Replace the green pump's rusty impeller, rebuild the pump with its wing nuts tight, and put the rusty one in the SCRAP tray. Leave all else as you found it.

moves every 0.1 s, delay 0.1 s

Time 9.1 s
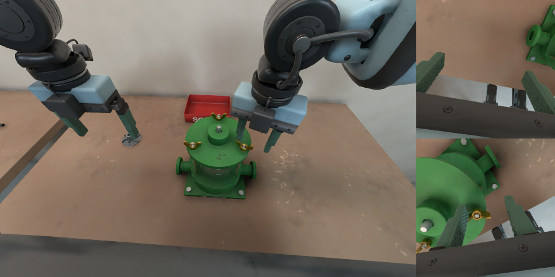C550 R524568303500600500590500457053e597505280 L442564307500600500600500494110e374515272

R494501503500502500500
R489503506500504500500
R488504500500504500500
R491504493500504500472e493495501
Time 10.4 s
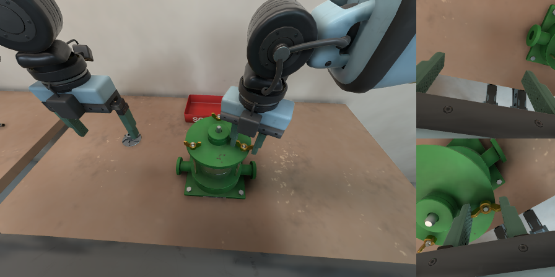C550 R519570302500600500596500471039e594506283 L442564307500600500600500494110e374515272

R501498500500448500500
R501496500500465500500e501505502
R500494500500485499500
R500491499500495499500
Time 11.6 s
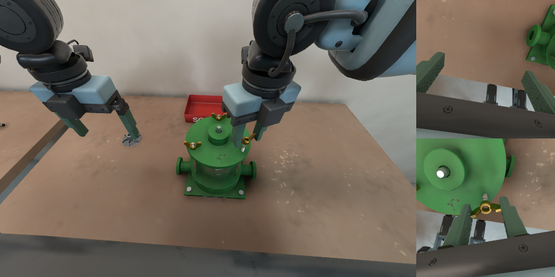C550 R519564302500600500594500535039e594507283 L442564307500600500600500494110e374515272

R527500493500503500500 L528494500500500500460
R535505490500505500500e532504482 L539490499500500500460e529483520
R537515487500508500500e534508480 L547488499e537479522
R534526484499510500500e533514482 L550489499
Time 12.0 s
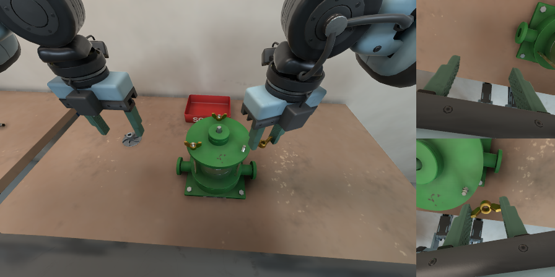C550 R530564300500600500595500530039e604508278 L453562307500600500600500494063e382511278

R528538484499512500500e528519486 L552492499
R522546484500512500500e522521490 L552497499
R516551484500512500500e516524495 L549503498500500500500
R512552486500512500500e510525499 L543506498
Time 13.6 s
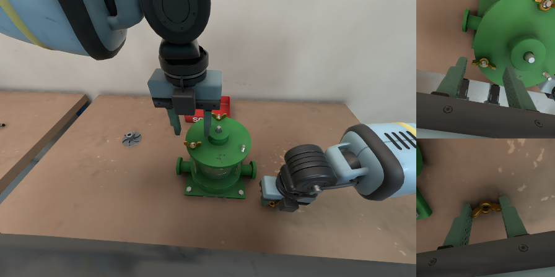C550 R546619285500600500599500489039e618537275 L490561306500600500600500494052e414503293

L489504488
R500499500 L486507484
R500497500 L486511484
R500492500 L491515489
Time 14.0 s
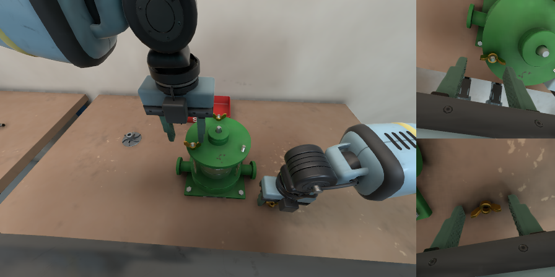C550 R546619285500600500599500489062e618537275 L487563302500600500600500494052e410503292

R500487500 L498516498
R500484500 L506510512500501500500
R500484500 L509504523500502500500e513504506
R500490500 L501500528500503500500e503504503
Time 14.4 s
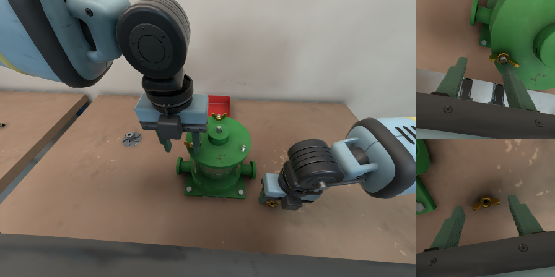C550 R546614285500600500599500489062e619534274 L485568301500600500600500494052e409506293

L489500528e494505500
L479500513500502500500
L477500495500502500500
L483499479501503500500
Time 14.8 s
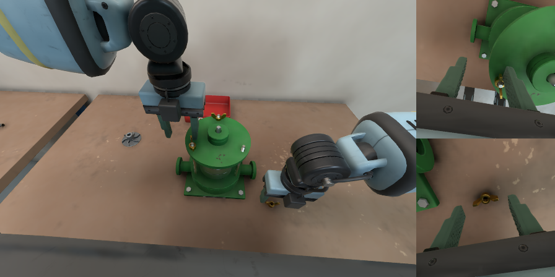C550 R546611285500600500599500489062e619532274 L482568310500600499599500490053e407508293

L494499471
L509499474500503501500
L520500485499503500500e519494505
L524500504499503500500e523497508
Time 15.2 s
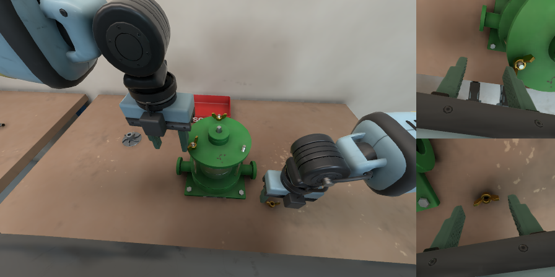C550 R546611285500600500599500489062e619533274 L479568301500600501599500486052e403507291

L520500519e521500508
L509500528500502500500
L496500530501503499500
L483500519
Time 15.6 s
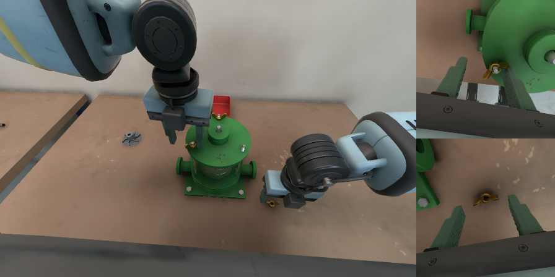C550 R546611285500600500599500489062e619533274 L486568308500600500598500482052e410507294

L476500503500502500500
L479500486500502501500
L488500474500503501500
L502499473500503500500
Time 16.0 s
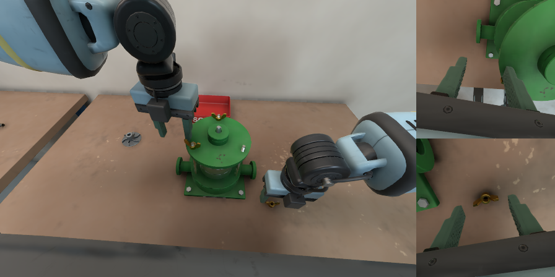C550 R546611285500600500599500489062e619532274 L479568308500600500598500479052e404509292

L515499479500503500500e512491501
L523499496
L524500512500502500500
L515500525500503499500
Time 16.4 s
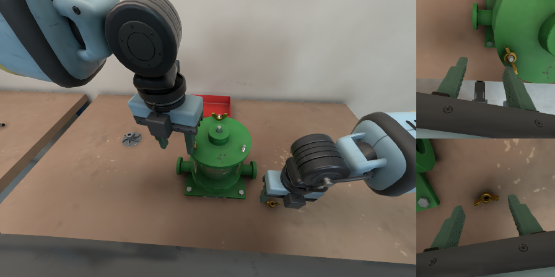C550 R546611285500600500599500489062e619532274 L484568302499600500597501475052e410506293

L502500531500503499500
L487500524500502500500
L478500509500502500500
L477500491500502500500
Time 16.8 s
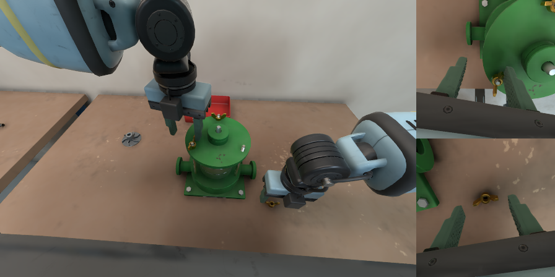C550 R546611285500600500599500489062e619532274 L485567311500600500596500472053e409509294

L483500478500503500500e482495490
L496500473
L510499475500502501500
L521499490500503501500
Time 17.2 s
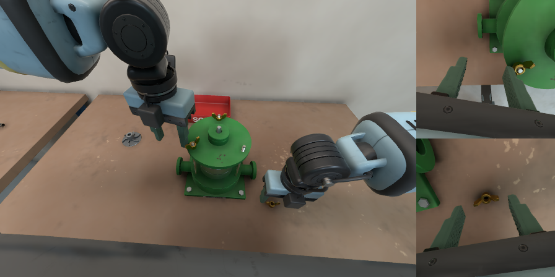C550 R546611285500600500599500489062e619532274 L478568304500600500595500469052e403508291

L525500506500503500500
L519500521500503499500
L509500529500503499500
L494500527500502500500
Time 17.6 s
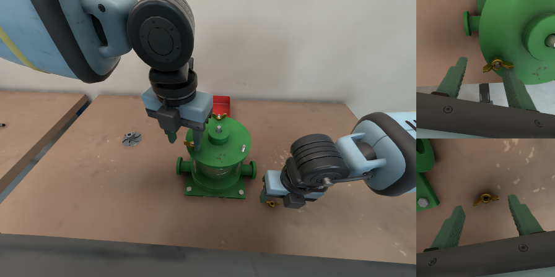C550 R546611285500600500599500489062e619533274 L486567305500600500594500465052e410508294

L482501516500502500500
L476500499500502500500e477499491
L477500483500502500500
L489499474500502500500
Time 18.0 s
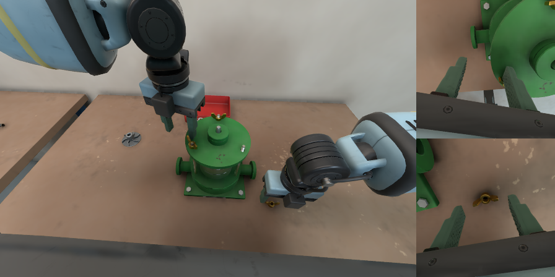C550 R546611285500600500599500489062e619532274 L480567310500600500592500461053e404509292

L503499473500503500500
L517499484500503501500
L523500498500503501500
L518500502
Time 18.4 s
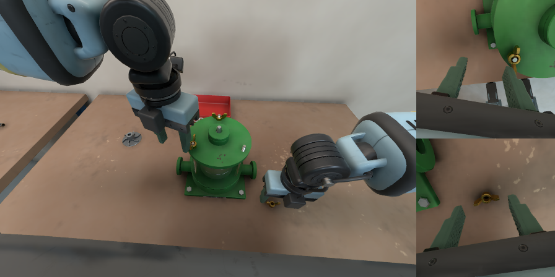C550 R546611285500600500599500489062e619532274 L481567302500600501591500458051e405508292

hold
L501500501
hold
hold
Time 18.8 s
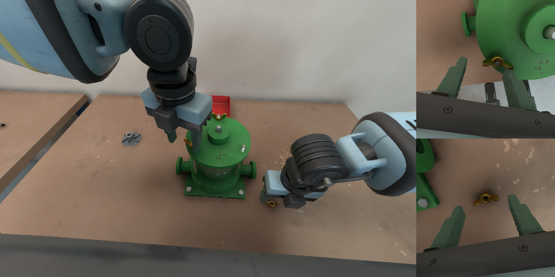C550 R546611285500600500599500489062e619532274 L486567303500600500590501457052e409508294

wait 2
R501501501
hold
R500500500
hold
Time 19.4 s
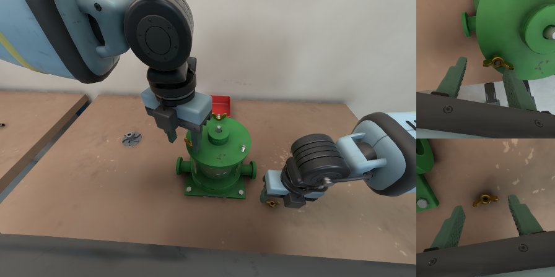C550 R546611285500600500599500489062e619533274 L486567303500600500590500457052e409508294

hold
L506501497500498500500
L511503494500497500500
L512504500500497500500
L508504508500498500472e510498502
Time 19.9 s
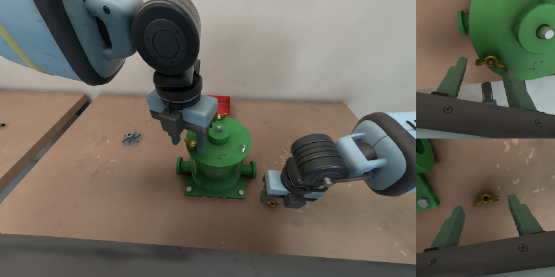C550 R546611285500600500599500489062e619533274 L489568302500600500591500459052e411508294

L504503508e505499501
hold
hold
hold
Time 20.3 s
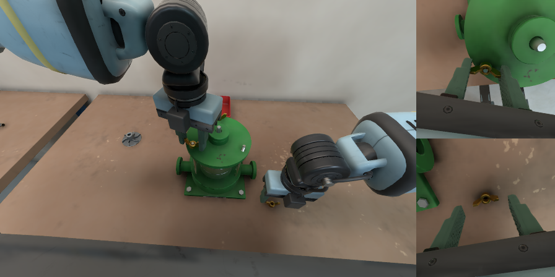C550 R546611285500600500599500489062e619533274 L490569304500600500592500461039e414507295

hold
L500501500500496500500
L500501500500477500500
L500501500500456500500
L500500500500447500500e503485493
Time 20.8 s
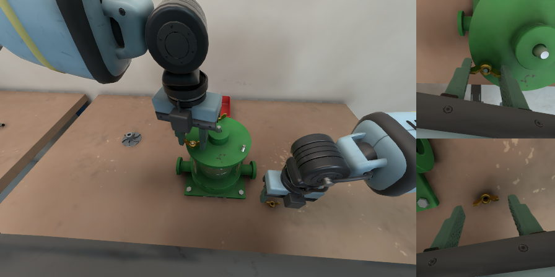C550 R546611285500600500599500489062e619533274 L490569304500600500598500482039e414507295

L501499500500448500500
L500496500500466500500
L500493500500485500500
L500491500500494500500
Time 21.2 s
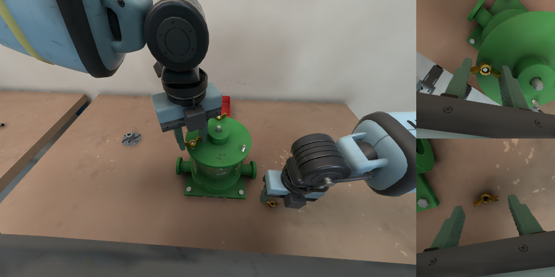C550 R546611285500600500599500489062e619532274 L490567304500600500591500542039e415501292

L501490500500497500500
L500489500
L500490500
L500494500
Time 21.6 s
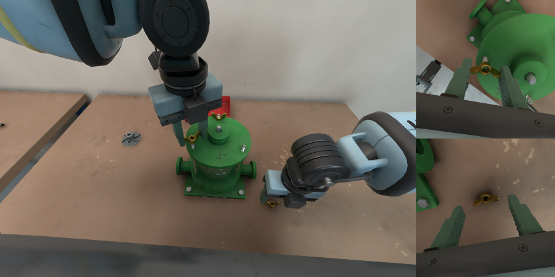C550 R546611285500600500599500489062e619532274 L490563304500600500589500545039e415499291

hold
hold
R502494502500500500490 L495500498500502500500
R505487503 L488501495500505500500
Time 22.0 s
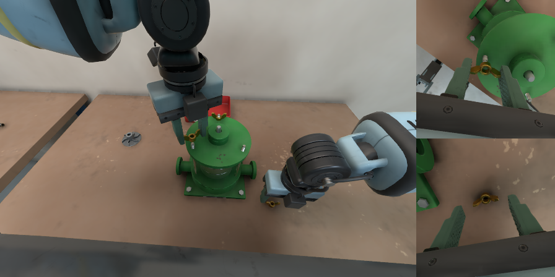C550 R546611285500600500599500489062e619532274 L490562304500600500589500545039e415499291

R507474507e507483490 L479505490500510500500
R508464512500499500500 L471511486500515500500
R505457518 L466520484500517500500
R502455521500499500500 L465529483500518500500
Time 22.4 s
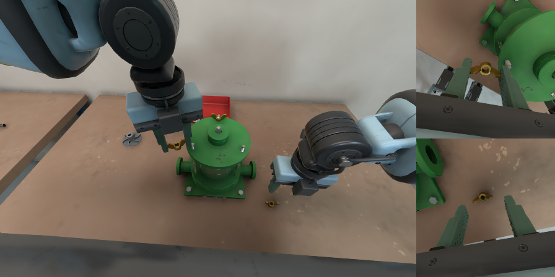C550 R550597291500600500599500489052e622525269 L478568299500600500597500526039e402504289

R496454526e492477501 L469536485500518500500e471519493
R490457528e485476507 L472542486499516500500
R485460530500499499500 L477546489499514500500
R480463533 L482549491500512500500
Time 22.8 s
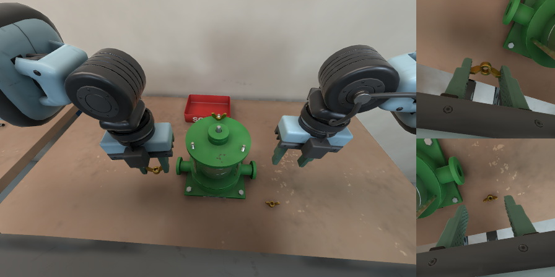C550 R547579301500600500600500490052e619518270 L467582293500600500600500504039e393510287

R475468534500499500500 L487553493500510500500
R471471533 L491552495500507500500
R467475533500499500500 L494547497500505500500e503525508
R464479532 L497539498501504500500e505518508
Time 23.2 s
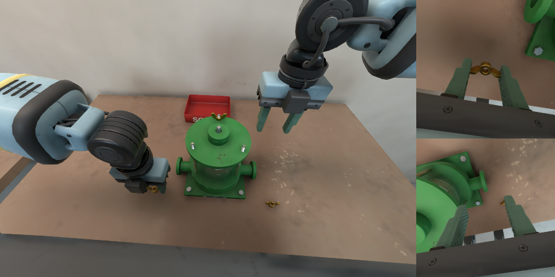C550 R535566315500600500600500491052e606511278 L462605290500600499600500491039e389523289

R460484530501499500500e453491520 L499528500
R458489528501499500500e453493517 L500518500
R457495522501499500500e454497515 L500512500500500500500
R460503516e458503513 L500510500
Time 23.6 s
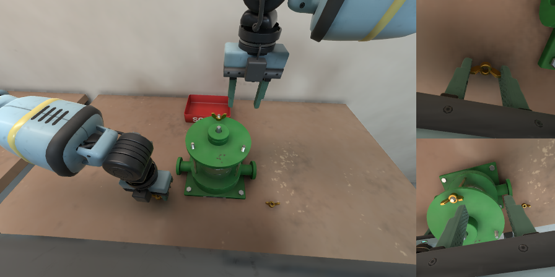C550 R516559328500600499600500493052e581508288 L461617290500600500599500488039e391530292

R469503510e469502508 L500505500
R481503505
R492503502
L500501500
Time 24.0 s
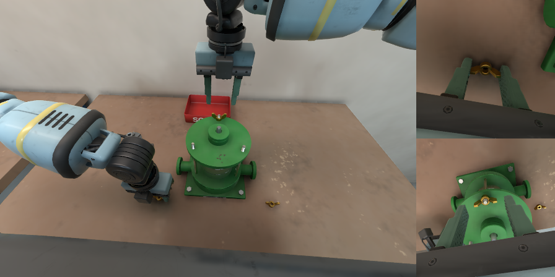C550 R506561331500600500600500493052e572508290 L461618290500600500599500488039e392531292

hold
hold
R505503502 L500501500500500500523
R510507504 L500500500
R513512505 L500499500
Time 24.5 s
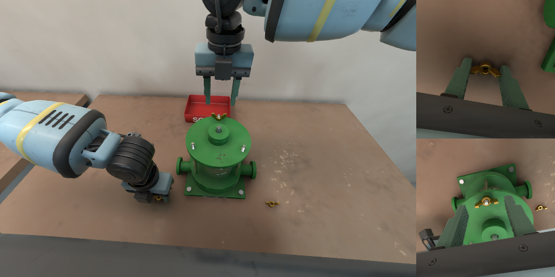C550 R507561332500600500600500493052e573509291 L461618290500600500599500488046e392531292

R513516504 L500497500
R508517502 L500492500
R502515499 L500486500
R494508488 L500483500
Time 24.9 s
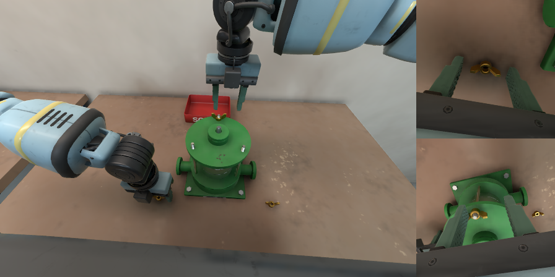C550 R512568333500600500600500493052e577512291 L461616290500600500599500488062e391530292

R491503477500501500500 L500485500
R499500473500503500500 L500491500
R510499472e519492492
R521499488500502500500e521495492 L500499499
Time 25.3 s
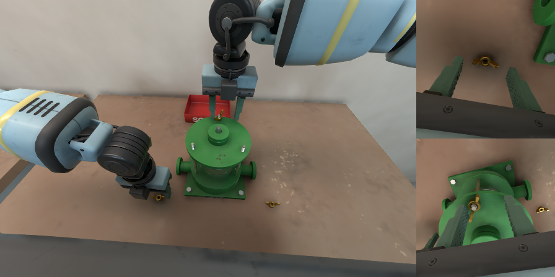C550 R510570325500600500600500491052e579512290 L461611290500600500599500488062e390527290

R524500505499503500500e517501495
R517500521499503500500e505504500
R506499530500503500500
R492500526
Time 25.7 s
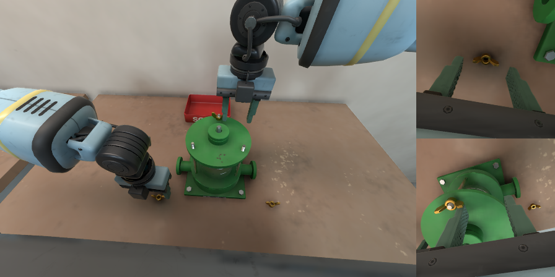C550 R518569326500600500599500488053e585511288 L461610290500600500599500488062e390526290

R480500515500502500500
R476500496500503500500
R480500481501503500500
R491500472501502500500
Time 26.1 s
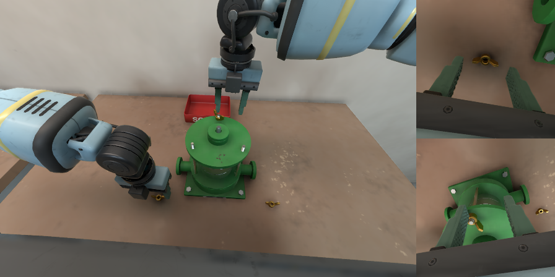C550 R512569332500600499599500484051e578512291 L461610290500600500599500488062e390526290

R504500470500502500500
R517500481499502500500e521494492
R523500497499502501500
R521500515499503500500
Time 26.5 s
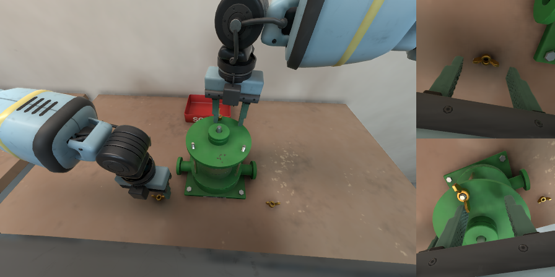C550 R514569322500600501598500481053e585510288 L461610290500600500599500488062e390527290

R513500527
R498500528500503500500
R485500520500503500500
R477500503500503500500
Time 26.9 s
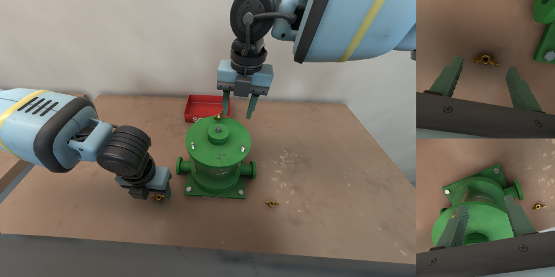C550 R516569331500600499597500477052e580512290 L461610290500600500599500488062e390527290

R476500487501503500500
R485500475501502500500
R497500469500502500500e510489493
R512499476500502500500e518492492
